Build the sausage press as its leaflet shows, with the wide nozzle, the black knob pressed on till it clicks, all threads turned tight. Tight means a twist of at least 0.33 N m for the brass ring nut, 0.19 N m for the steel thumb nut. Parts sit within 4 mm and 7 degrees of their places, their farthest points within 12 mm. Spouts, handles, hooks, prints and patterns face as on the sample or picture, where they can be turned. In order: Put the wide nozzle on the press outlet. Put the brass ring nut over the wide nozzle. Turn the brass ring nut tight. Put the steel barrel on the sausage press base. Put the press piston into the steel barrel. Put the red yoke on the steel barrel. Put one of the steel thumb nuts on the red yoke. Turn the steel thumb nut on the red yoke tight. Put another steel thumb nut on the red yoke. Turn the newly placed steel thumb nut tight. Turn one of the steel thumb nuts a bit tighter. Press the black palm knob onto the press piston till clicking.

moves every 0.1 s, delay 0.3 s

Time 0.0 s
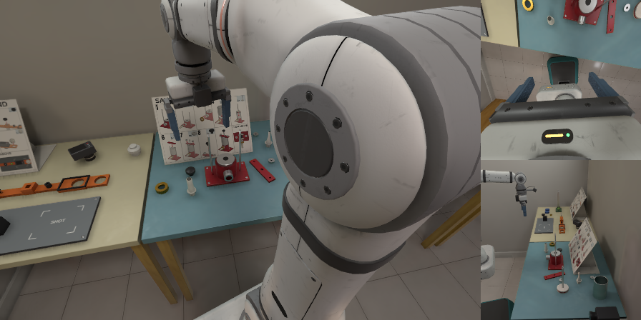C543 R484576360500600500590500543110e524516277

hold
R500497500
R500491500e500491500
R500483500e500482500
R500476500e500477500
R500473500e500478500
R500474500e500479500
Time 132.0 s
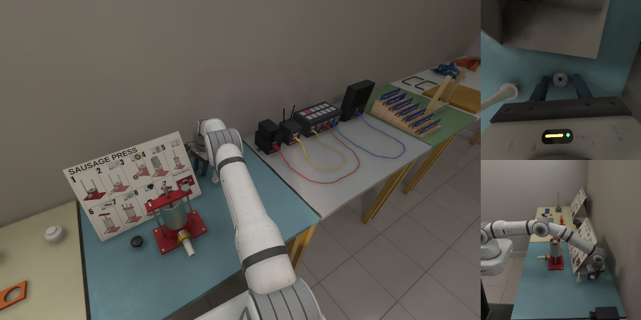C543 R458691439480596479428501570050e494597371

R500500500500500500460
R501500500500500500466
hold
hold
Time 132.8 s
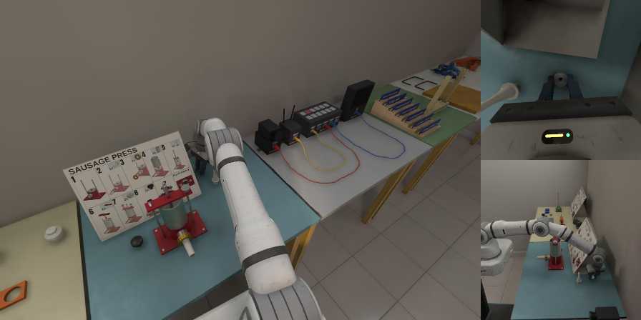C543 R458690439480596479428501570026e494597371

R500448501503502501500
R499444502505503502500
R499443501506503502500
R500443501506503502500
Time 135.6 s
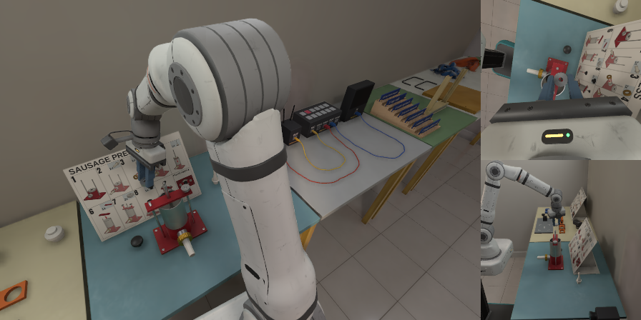C543 R437622356480596481422496563026e501522304

hold
hold
hold
hold
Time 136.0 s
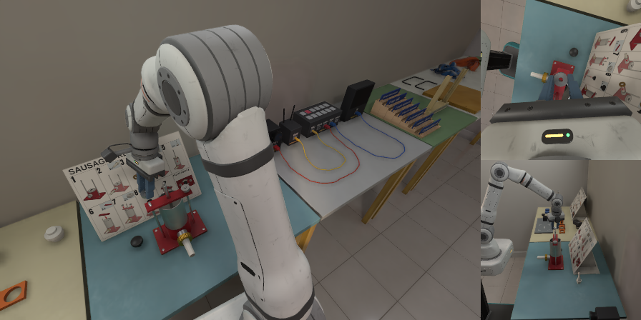C543 R437627354482596477422500563026e498524307

R500500501
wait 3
R499507500
R498515501
R498517501
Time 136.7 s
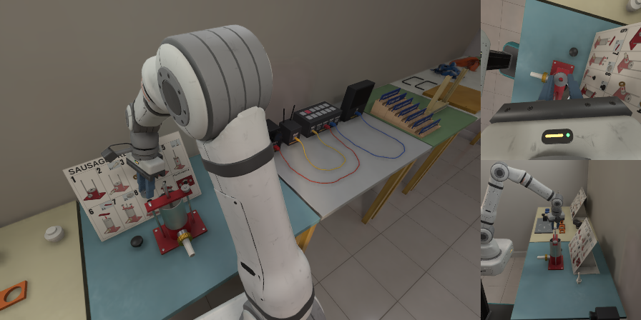C543 R437627355482596478422500563026e498524307

R499514501
R500508500
hold
hold
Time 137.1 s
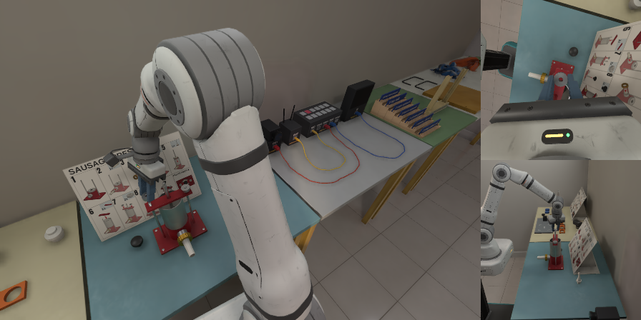C543 R437633355482596477422500563026e496526310

hold
R501501500
R501503500
R500505500500501500500
R500505500
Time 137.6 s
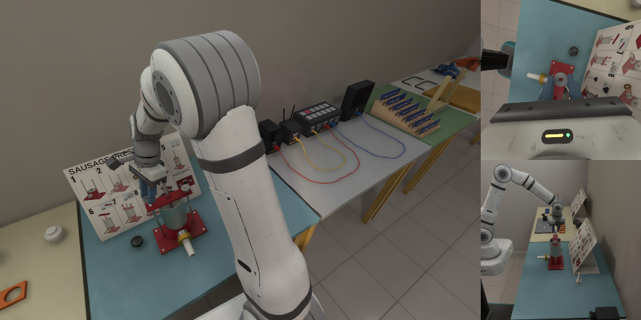C543 R437634355482596478422500563026e496526310

R500505499
R501507499
R500500500500500500500
R500500500500500499500
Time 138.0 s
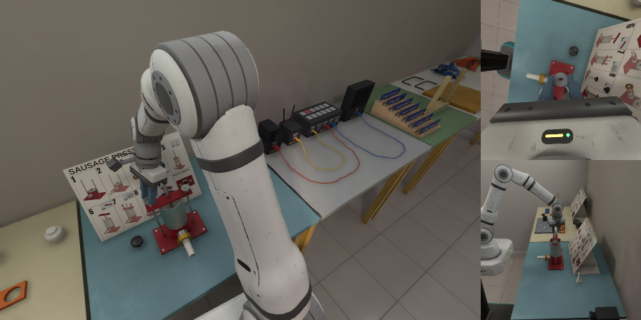C543 R436636355481596478423500563026e495526311

hold
hold
hold
hold
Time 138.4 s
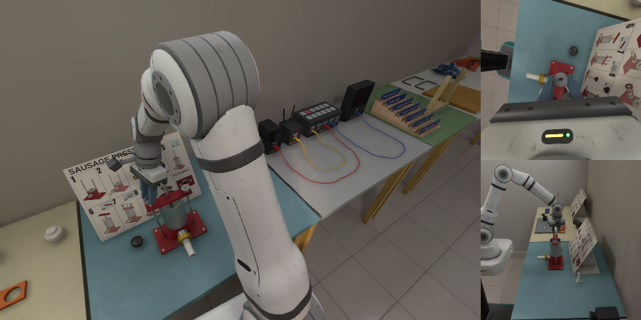C543 R437636355482596478423500564026e495526311

R500502499
R500504499
hold
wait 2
R501499501500500500500
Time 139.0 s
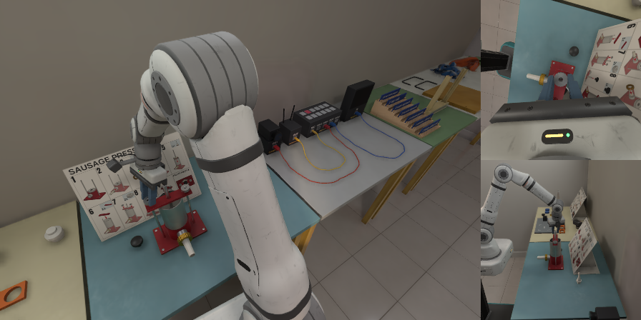C543 R437637355482596478423500563026e495526311

hold
R500500501
R500502501
R500504501
R500505501
R501504501
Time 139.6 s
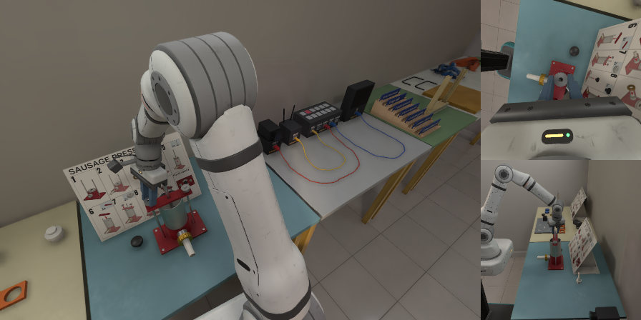C543 R437637355482596477423500563026e495526311

hold
R501501502
hold
hold
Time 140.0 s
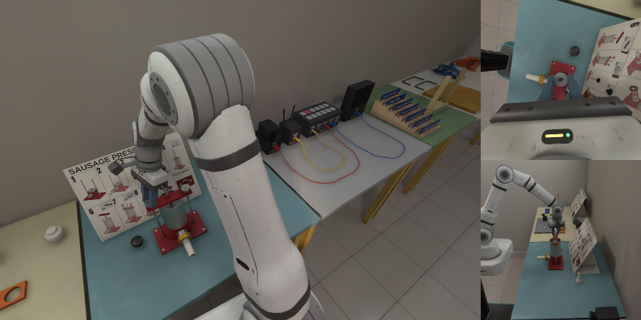C543 R437639355482596477423501563026e494527312

R500501501501500500510
R500500500501500500509
hold
R500500500501500499500
R500500500504500496500
R500500500508500494500
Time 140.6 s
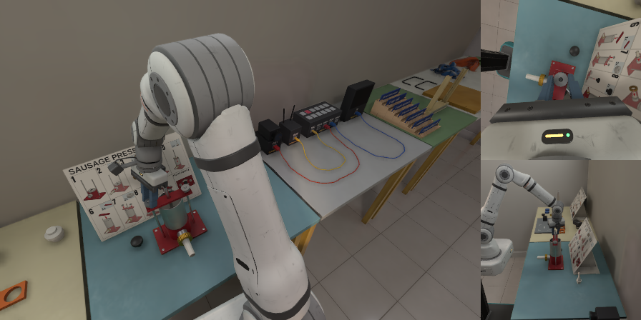C543 R437639355482596478423500563035e494527311

R500500499510500492500
R500501499511500492500
R500501500511500491500
R499501500510500492500
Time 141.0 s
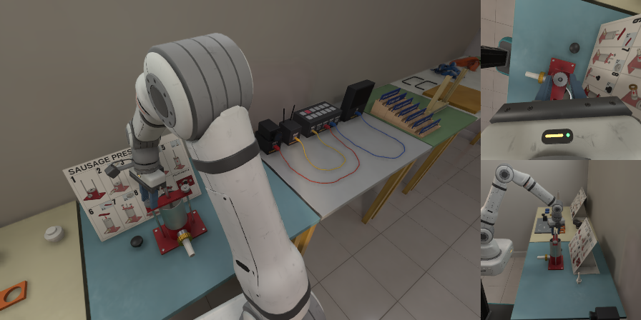C543 R437639355488598485423500563035e493526309

R496501495506500495500
R494501490
R497501489
R503500493
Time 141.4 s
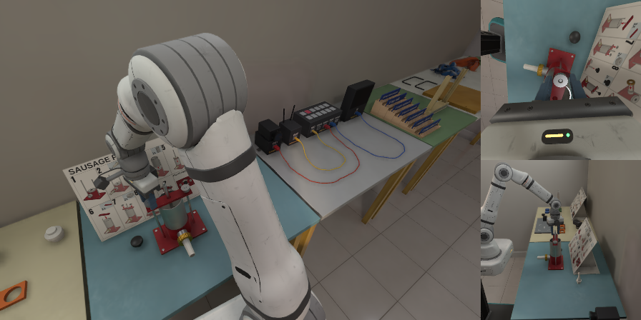C543 R436639355500600499423500564035e491526305

R513499507
R519499521
R512499522
R497500513
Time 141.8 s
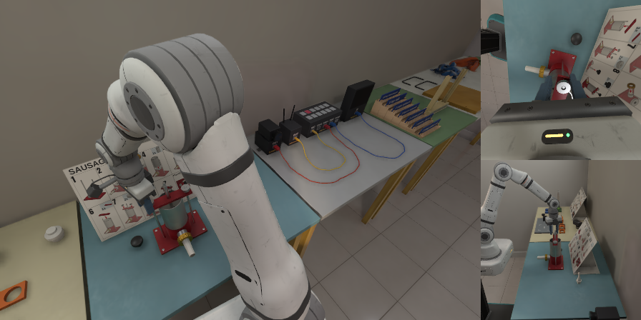C543 R436640352500600500423500563036e492525304

R482500495
R479501480
R489500478
R503500487
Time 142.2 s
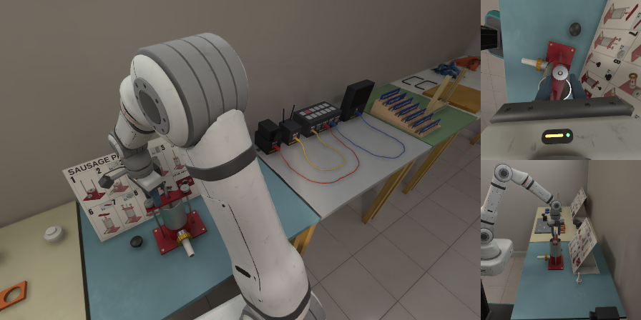C543 R438640358501600500423501563036e491526307

R518500505
R521499521
R512499522
R497499513
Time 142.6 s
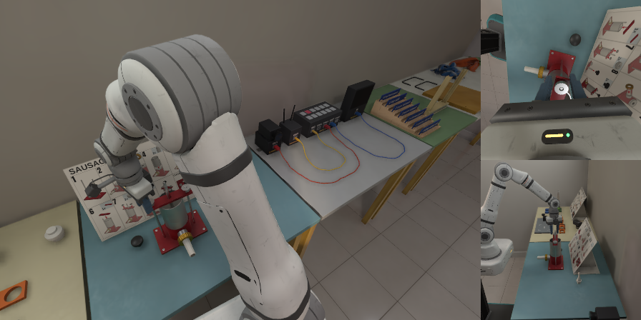C543 R436640352501600500423500563036e492525304

R482500495
R478501479
R488500478
R503500487
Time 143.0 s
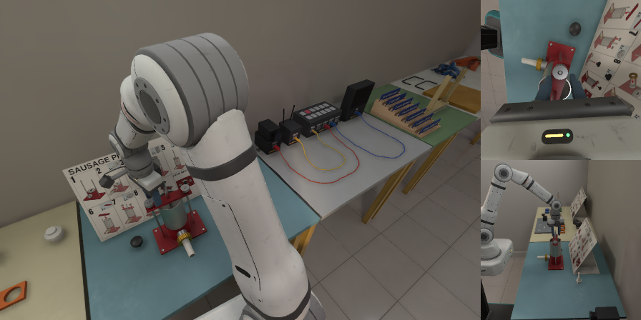C543 R438639358501600500423501563036e491526307

R518500505
R522499520
R518500517
R510499506
